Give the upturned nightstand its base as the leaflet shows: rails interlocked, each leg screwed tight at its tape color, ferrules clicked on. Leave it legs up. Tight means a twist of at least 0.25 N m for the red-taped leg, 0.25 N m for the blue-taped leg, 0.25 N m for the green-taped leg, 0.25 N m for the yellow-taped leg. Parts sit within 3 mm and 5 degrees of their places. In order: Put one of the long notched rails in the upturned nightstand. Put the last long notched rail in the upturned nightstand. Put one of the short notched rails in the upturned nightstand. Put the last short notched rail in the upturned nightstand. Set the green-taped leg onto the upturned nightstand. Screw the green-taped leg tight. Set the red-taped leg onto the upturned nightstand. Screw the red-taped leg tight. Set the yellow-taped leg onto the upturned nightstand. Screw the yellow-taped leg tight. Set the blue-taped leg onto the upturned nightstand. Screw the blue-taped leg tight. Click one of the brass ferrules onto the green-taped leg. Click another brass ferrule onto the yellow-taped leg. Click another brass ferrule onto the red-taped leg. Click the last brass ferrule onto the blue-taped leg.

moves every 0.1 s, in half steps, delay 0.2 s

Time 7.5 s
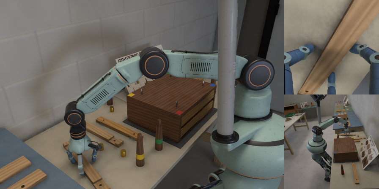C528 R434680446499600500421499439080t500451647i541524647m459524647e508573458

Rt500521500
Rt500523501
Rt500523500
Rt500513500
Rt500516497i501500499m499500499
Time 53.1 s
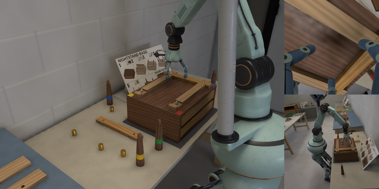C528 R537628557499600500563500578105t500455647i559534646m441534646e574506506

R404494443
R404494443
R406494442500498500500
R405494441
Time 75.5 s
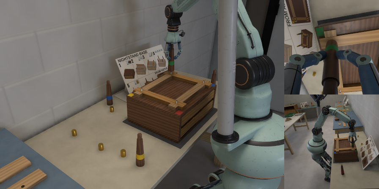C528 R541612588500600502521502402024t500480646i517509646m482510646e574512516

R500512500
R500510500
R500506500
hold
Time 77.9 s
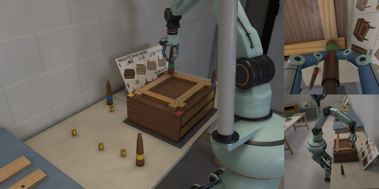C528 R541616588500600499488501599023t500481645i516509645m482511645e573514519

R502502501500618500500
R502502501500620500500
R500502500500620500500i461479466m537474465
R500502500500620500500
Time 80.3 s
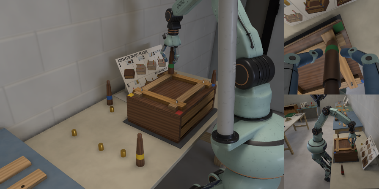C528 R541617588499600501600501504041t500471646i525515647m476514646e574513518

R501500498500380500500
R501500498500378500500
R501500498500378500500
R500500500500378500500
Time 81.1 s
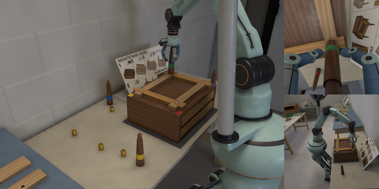C528 R541617588500600501474499597041t500471646i525515647m476514646e574513518

R500500500500380500500
R500500500501380498500
R500500500501382498500
R500500500500378500500
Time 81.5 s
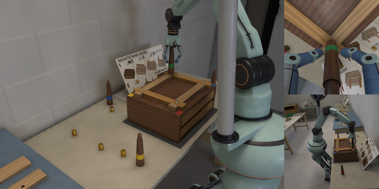C528 R541617588499600501408499539041t500471646i525515647m476514646e574513518

R499500502500380500500
R499500502500380500500
R500500500500382500500
R500500500501382498500
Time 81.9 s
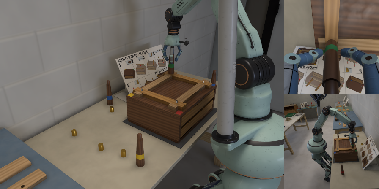C528 R541617588499600501412500452041t500471646i525515647m476514646e574513518

R500500500501378498500
R500500500500380500500
R500500500500386500500
R500500500500430500500
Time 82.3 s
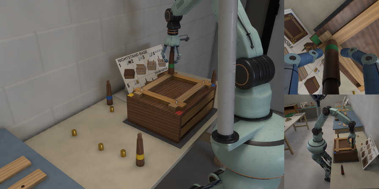C528 R541617588500600501482501402041t500471646i525515647m476514646e574513518

R498500499500474500500
hold
R500500500
Rt500504500i495497500m504498500
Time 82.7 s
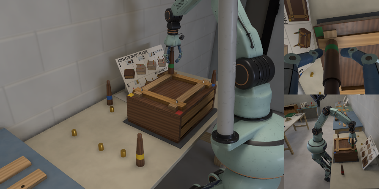C528 R541617588500600501525501403041t500471646i525515647m476514646e574513518

hold
Rt500504500i495497500m504498500
Rt500504500i495497500m504498500
R500500500500502500500t500504500i495497500m504498500
Rt500504500i495497500m504498500
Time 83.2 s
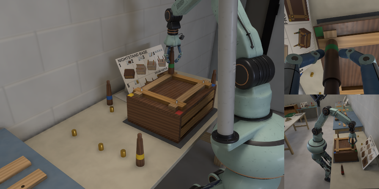C528 R541617588500600501525501403033t500475646i521512647m479512646e574513518

R500500500500506500500t500499500i500500499m504498500
R500500500500516500500t500507497i490494495m508495496
R500500500500532500500t500521489i473485482m525485484
R500500500500566500500t500527485i466481475m531481476
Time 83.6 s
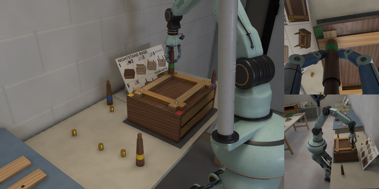C528 R541616588500600501522501403028t500478647i519511648m482511647e574513518

R500500500500600500500i467482476m530481477
R500500500500616500500t500526485i466482475m531480476
R500500500500620500500t500529482i463480470m534478471
R500500500500620500500t500532479i460479465m537477466
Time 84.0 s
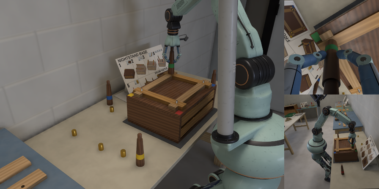C528 R541617588500600501476501403024t500480645i518509646m484510646e574513518

R501500498500620500500t500533478i459478463m538476464
R501498498500620500500
R501498498500620500500
R501498498500620500500
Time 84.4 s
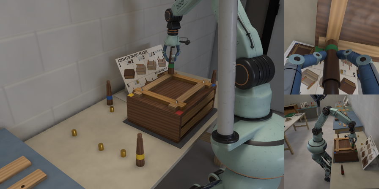C528 R541617588500600501409500458023t500480645i517509646m484510646e574513518

R501498498500618500500
R501498498500620500500
R501498498500620500500
R499498497500620500500
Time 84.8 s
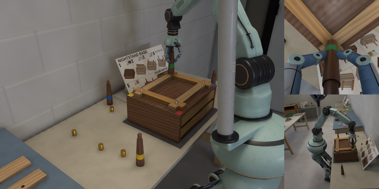C528 R541617588500600501410500543023t500480645i517510646m484511646e574513518

R499498497500620500500
R499498497500620500500
R499498497500620500500
R499498497500618500500t500532479m538475463
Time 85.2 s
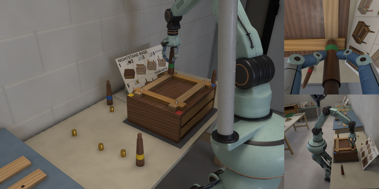C528 R541617588500600501477499597023t500481645i517510646m484511646e573513518

R499498497500620500500
R499498497500620500500
R498498499502618501500
R498498499502620501500
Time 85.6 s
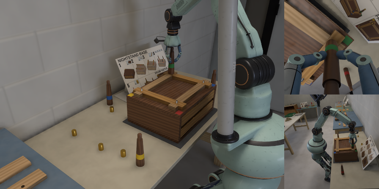C528 R541617588500600501562499579023t500481645i517510646m484511646e573513518

R498498499499620502500
R498498499499620502500
R498498499500620500500
R498498499500618500500
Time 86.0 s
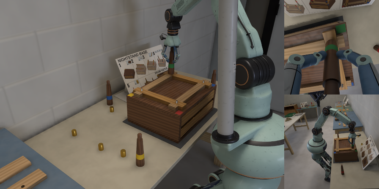C528 R541617588500600500600500502023t500480645i517510646m484511646e574514518

R498498499500612500500
R498498499500570500500
R498498499500526500500
hold
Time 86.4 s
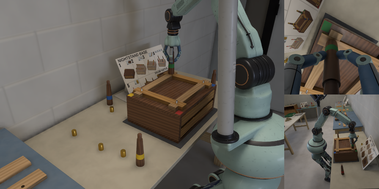C528 R541617588500600500566500425023t500480645i517509646m484510646e574514518

hold
R498498499500498500500t500526486i466482476m531479475
R498498499500496500500t500509496i487493494m512492494
R498498499502490501500t500499500i501500500m499500500
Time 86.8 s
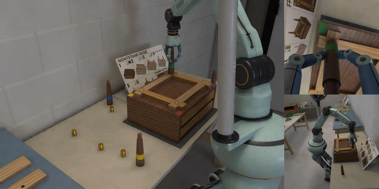C528 R541617588500600500557500418023t500480645i517509646m484510646e573514518

R498500499502476501500t500497500i502501500m498502500
R498500499500438500500t500496500i504502500m496503500
R499500502500400500500t500493500i507504499m493504500
R499500502500384500500t500494501
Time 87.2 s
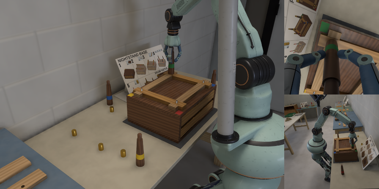C528 R541617588500600501568501427029t500477646i519511647m482511646e574513518

R500500500500382500500t500497501i504502500
R501500498500380500500
R501500498500380500500
R500500500500378500500i499500500m500499500
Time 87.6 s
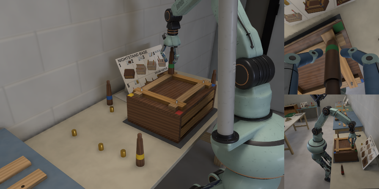C528 R541617588500600501600500504042t500471646i525514646m475515646e573513518

R500500500500380500500
R500500500500380500500
R500500500500380500500
R500500500500380500500
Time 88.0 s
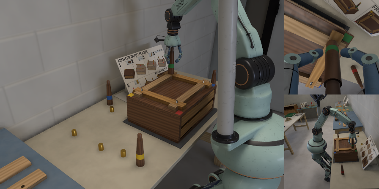C528 R541617588500600501559500581041t500472647i525515646m475514646e574513518

R502500501500380500500
R502500501500380500500
R500500500501380498500
R500500500501380498500
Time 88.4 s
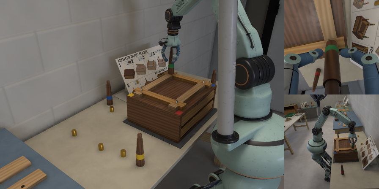C528 R541617588499600501473499596041t500472647i525515646m475514646e574513518

R500500500500380500500
R500500500500380500500
R500500500500382500500
R500500500500380500500
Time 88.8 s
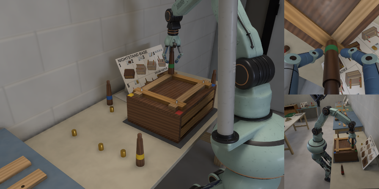C528 R541617588499600501408499539041t500472647i525515646m475514646e574513518

R500500500501380498500
R500500500501382498500
R500500500500380500500
R499500502500380500500
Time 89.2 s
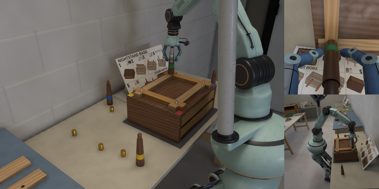C528 R541617588500600501412500452041t500472647i525515646m475514646e574513518

R499500502500380500500
R500500500500380500500
R501500498501390498500
R500500500501430498500
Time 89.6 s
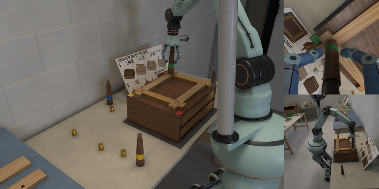C528 R541617588499600500483500402041t500472647i525515646m475514646e574513518

R500500500500474500500
R500500500
hold
Rt500505500i496498500m504498500
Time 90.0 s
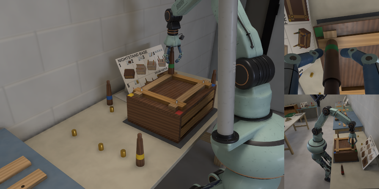C528 R541617588500600501525501403041t500472647i525515646m475514646e573513518

hold
Rt500505500i496498500
Rt500505500i496497500m504498500
R500500500500502500500t500505500i496497500
Rt500501500m504498500
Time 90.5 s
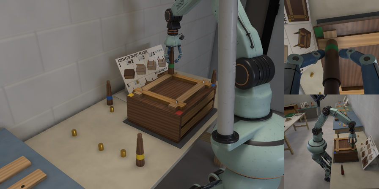C528 R541617588500600501525501403033t500476647i522513646m478512646e574513518

R500500500500504500500t500499499i501500500m504498500
R501500498500516500500t500502499i499499499m501500500
R500500500500532500500t500517493i482490490m516491491
R500502500500566500500t500527486i469483479m528483480
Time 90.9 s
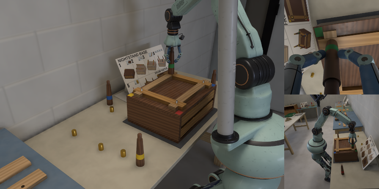C528 R541617588500600501523501403028t500478647i520511647m481511647e574513518

R500502500500600500500t500528485i468482478m530482478
R501500498500618500500t500528484i467481476m530481477
R501500498500620500500t500530481i464480471m534479472
R501500498500618500500t500533478i461478467m537477468
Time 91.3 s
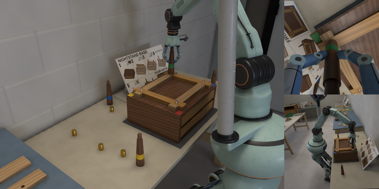C528 R541617588500600501476501403024t500481646i518510645m483510645e574513518

R501500498499618502500t500535477i460477465m538477465
R499500497499620502500t500534477
R499500497500618500500i461477465
R499500497500618500500
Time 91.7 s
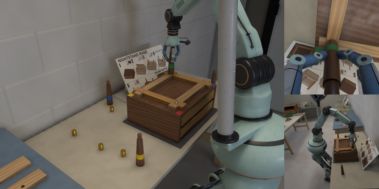C528 R541617588500600501409500458023t500481646i517510645m483510645e574513518

R499500497500620500500
R498500499500622500500
R498500499499618502500
R498500499499620502500
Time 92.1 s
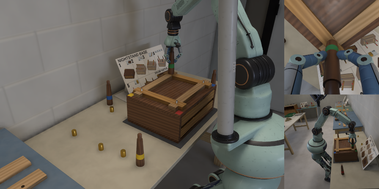C528 R542617588500600501410500544023t500482645i517510645m483510645e574513518

R498500499500620500500
R498500499500618500500
R498500499500618500500
R498500499500618500500
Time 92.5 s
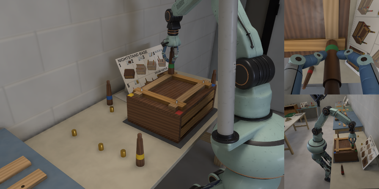C528 R541617588500600500478500597023t500482645i517510645m483510645e573514518

R498500499500620500500
R500500500500618500500
R500500500500620500500
R500500500500618500500
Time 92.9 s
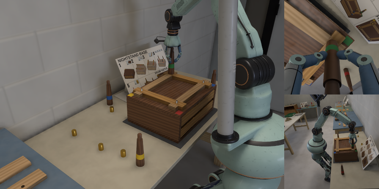C528 R541617588500600500561500579023t500482645i517510645m483511645e573514518

R500500500500618500500
R500500500500620500500
R500500500500620500500
R500500500500620500500
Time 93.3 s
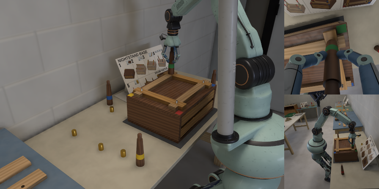C528 R541617588499600500600501503023t500482645i517510645m483510645e573514518

R501500498500612500500
R501500498500570500500
R501500498500526500500
hold
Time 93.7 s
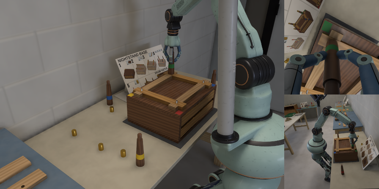C528 R541617588499600501566501425023t500481645i518510645m483510645e574514518

Rm537476465
Rt500527485i468481476m531480476
R498500499500496500500t500510496i488493494m512492494
Rt500499500i501500500m500501500
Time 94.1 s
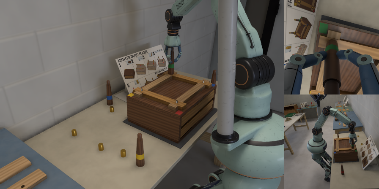C528 R541617588499600501557501418023t500481646i517510645m483510645e574513518

R500500500500490500500t500497500i502501500m498502500
R500500500498476499500t500495500i504502500m496503500
R500500500500438500500t500493500i505503500m494504500
R500500500500402500500t500493500i506503501m494503501
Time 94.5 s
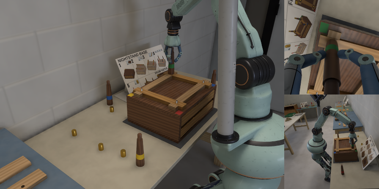C528 R541617588499600501562501422029t500478646i520511646m481511646e574513518

R501500498500382500500t500496500i503502501m496502501
R498500499500382500500
R500500500500380500500
R500500500500378500500
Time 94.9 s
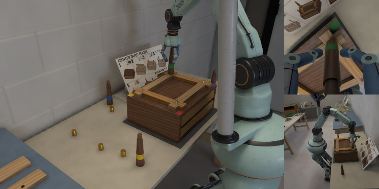C528 R541617588500600500598500482041t500471646i525514647m476515646e573514518

R500500500500380500500
R500500500500382500500
R501500498500380500500
R501500498500378500500
